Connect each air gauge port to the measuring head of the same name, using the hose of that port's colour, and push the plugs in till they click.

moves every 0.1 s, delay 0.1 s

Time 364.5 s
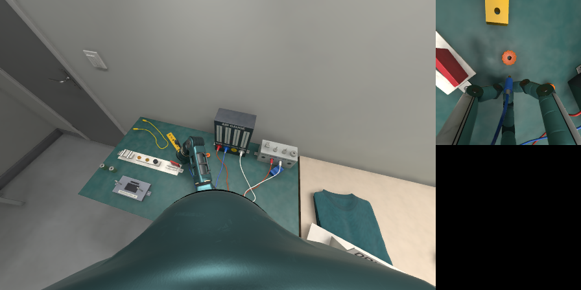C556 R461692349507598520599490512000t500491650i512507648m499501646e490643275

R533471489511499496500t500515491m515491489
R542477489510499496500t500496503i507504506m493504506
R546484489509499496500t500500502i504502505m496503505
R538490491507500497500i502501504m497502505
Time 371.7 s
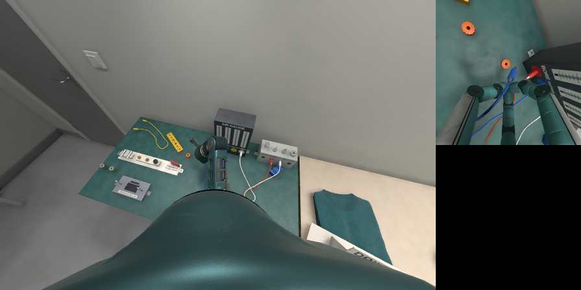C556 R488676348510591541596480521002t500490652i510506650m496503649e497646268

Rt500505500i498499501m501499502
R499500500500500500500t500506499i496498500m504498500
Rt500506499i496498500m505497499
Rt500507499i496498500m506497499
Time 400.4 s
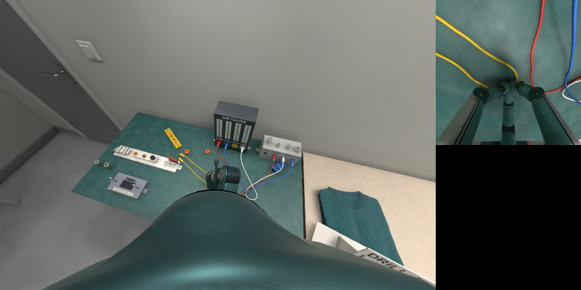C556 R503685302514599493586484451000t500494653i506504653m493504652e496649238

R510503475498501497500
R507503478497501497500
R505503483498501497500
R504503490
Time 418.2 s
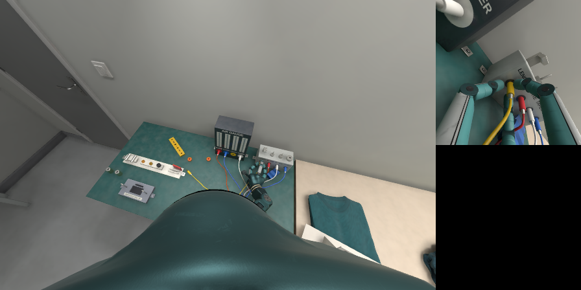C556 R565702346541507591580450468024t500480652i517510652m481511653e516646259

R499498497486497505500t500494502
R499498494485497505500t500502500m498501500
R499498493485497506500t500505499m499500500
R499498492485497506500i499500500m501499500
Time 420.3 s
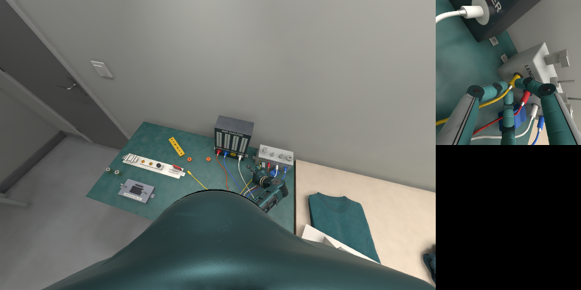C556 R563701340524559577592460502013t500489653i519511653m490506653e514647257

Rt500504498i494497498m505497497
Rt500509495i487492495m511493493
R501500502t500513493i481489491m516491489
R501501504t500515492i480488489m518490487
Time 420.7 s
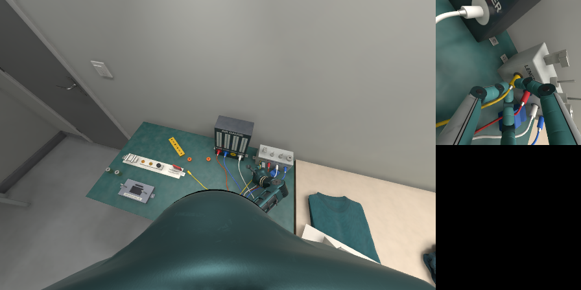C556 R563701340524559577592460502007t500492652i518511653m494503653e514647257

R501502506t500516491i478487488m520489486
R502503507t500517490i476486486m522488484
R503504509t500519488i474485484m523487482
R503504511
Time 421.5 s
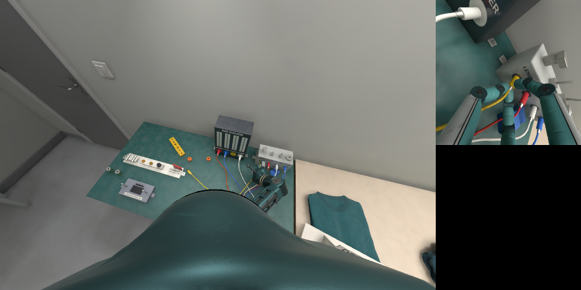C556 R564701343524558578591460502005t500494652i518510652m495503652e516646260

hold
R503504509t500515490i476486487m520489485
R502504506t500503496i486492494m506496494
R501504503498500500500t500488500i498499499m490506500
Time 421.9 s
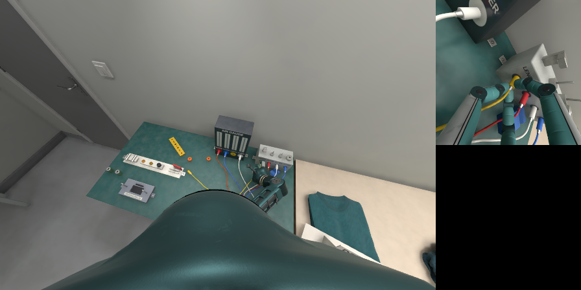C556 R564701343524558578591459502005t500493652i518510652m495503652e515646260

R500504501t500484501i503502501m484509501
R499503499t500484501m484509501
R499500497t500492501i504502501m490506501
R498491493t500498500m497502500
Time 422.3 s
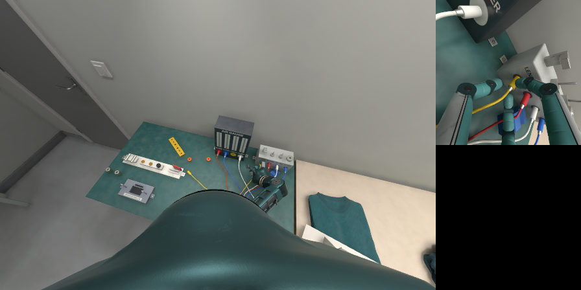C556 R563701341524558577591459502027t500478652i520512652m483510652e514646257

R497481490t500501500
R496474488i499500500m501500500
R496473489
R497482493
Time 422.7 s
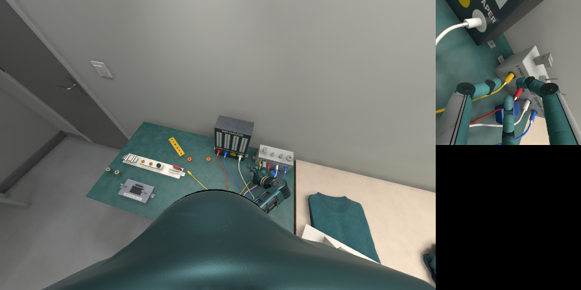C556 R562693337524559577591460502031t500476652i521512653m479512652e511647255

hold
hold
hold
hold
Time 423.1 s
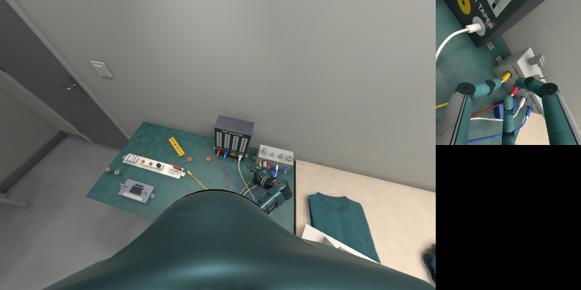C556 R561690336524559577591460502031t500476652i521512653m480512652e510648253

R485500500499495499500t500498500i501501500m498501500
R469501500497491499500
R458503499495488499500
R451504499494486499500
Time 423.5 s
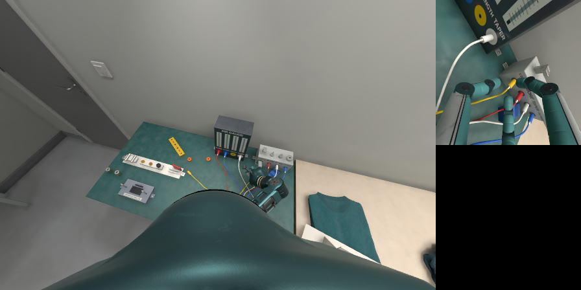C556 R555690336520560577591459509033t500475652i521512653m478512652e507648252

R448504499494485498500
R449503499495485498500
R449503499495485499500
R449503500494484499500
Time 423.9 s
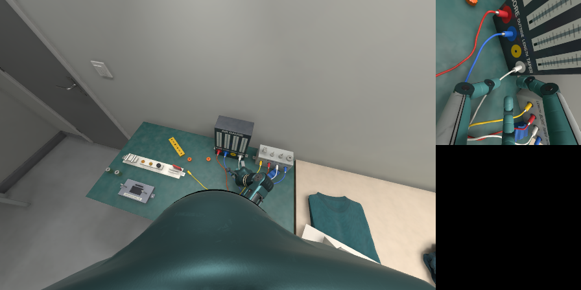C556 R530692336503567574584458534034t500474652i522513653m478513652e501649249

R448503500494484499500
R448503500494485499500
R448503499494485499500
R448504499494484499500
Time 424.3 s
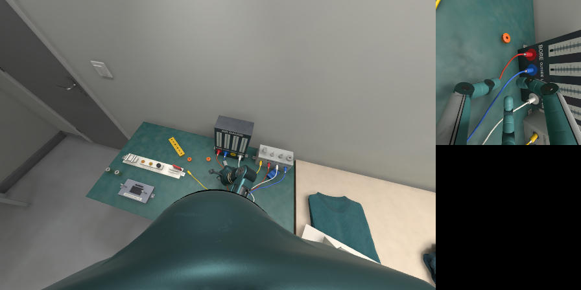C556 R507693336489574566573461556034t500474652i522513653m478513652e499649248

R449503500495484499500
R449503500495485499500
R449503500494485499500
R448504500494485500500
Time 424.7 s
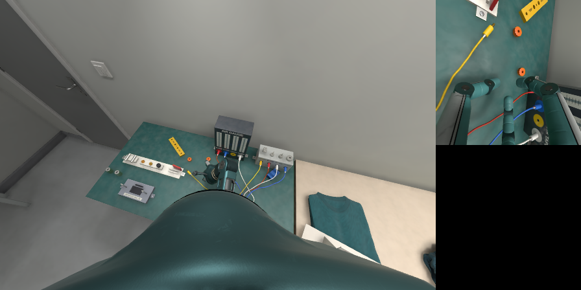C556 R485695336477579556558465574034t500474652i522513653m478513652e498649250

R451508501494485500500
R455512500494485499500
R465513500494487499500
R475511500495490500500
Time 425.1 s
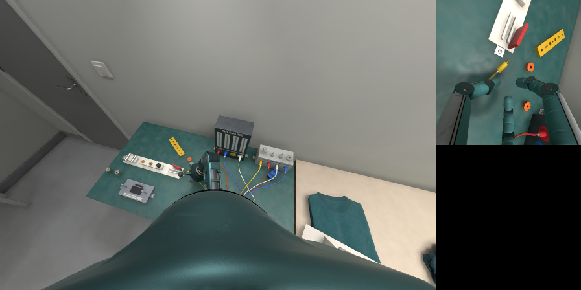C556 R464699335467584543539471587034t500474652i522513653m478513652e496648259

R487507500
R496502499
R501500499500500500500
hold
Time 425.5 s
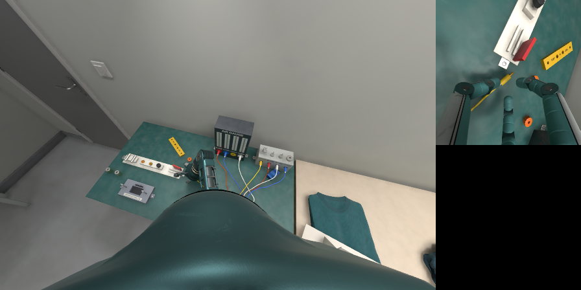C556 R459702335465586538534474591034t500474652i522513653m478513652e494647264

R499500502
R494500513498500498500
R488501526496499496500
R483502536493499493500
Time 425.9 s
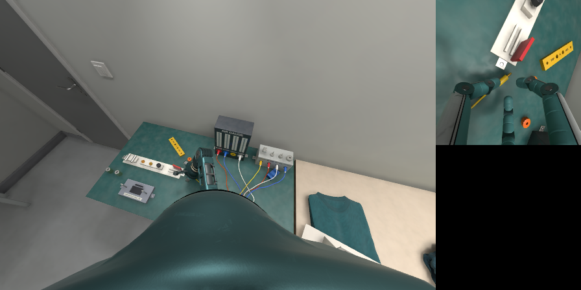C556 R457702339466587536533475591034t500474652i522513653m478513652e494646267

R481502539491499491500
R488503521490499490500
R499504495489498489500
R508506474490498490500
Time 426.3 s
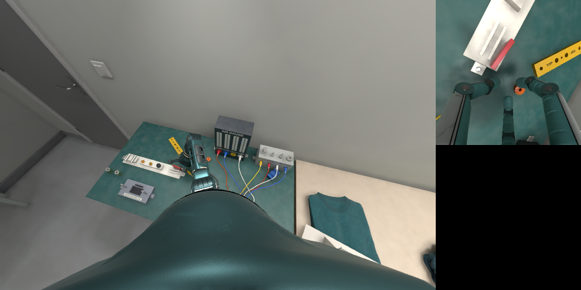C557 R452704349478595523529484594034t500474652i522513653m478513652e487636288

R512506467493499492500
R511510472495500495500
R507514484t500501500i498499500m501500500
R502514494499500499500t500505500i495497500m504498500
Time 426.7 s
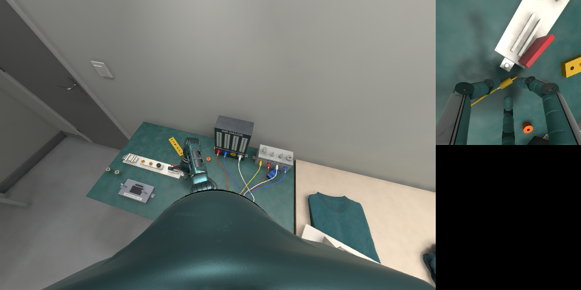C556 R456707338487598513526491596034t500474652i522513653m478513652e486638286

R500512499
R500507500t500505500i499500500m504498500
Rt500505500m504498500
R502506497t500505500m504498500
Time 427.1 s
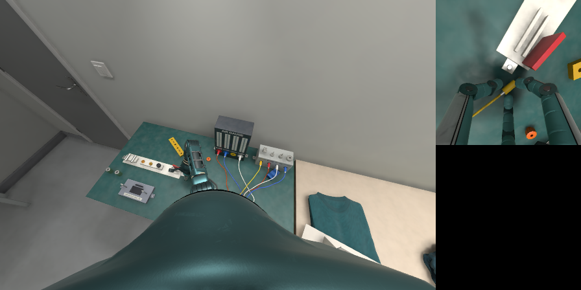C556 R456710338487598514526490596027t500480652i521512653m482511652e486638285

Rt500505500i499499499m504498500
Rt500505500m504498500
Rt500499500i499499499m504498500
Rt500499500i499499500m501500500
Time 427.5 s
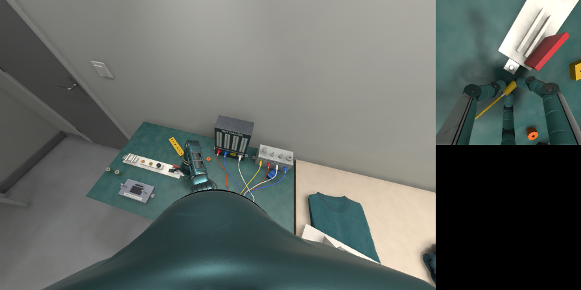C556 R456710338487598513526491596021t500486652i522513652m486508652e486638285

Rt500503499i494497498m504498498
Rt500508497i489494496m508495496
R501502499503500502500t500515493i479488490m518490489
R502499499506500506500t500522486i470483481m527484479
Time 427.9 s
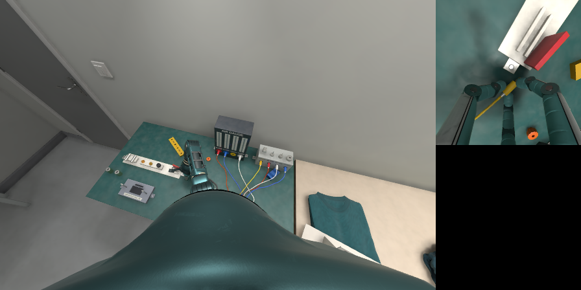C556 R456710338487598514526490596017t500487652i520511651m487507652e486638285

R503497499509500509500t500523485i474485483m528484478
R503496499511500511500t500516490i479488487m519489485
R502497497512500513500t500509495i486491492m512493492
R502497497512500513500i486491492m511493493
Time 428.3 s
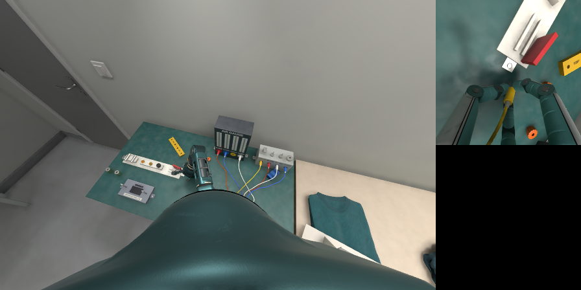C556 R457709337474593527528481594003t500494648i514508649m494503647e490643276

R502494498513500513500i486491492
R502489498513500513500i486491492m512493492
R502482498513500513500
R502477498512500512500
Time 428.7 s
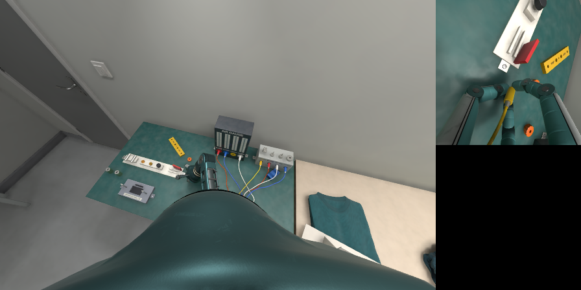C556 R458705336457579543533469589004t500493649i514508649m494504648e495647263

R501482498508500508500
Ri486490491
R500499501i486490491
Ri486490491m511492492
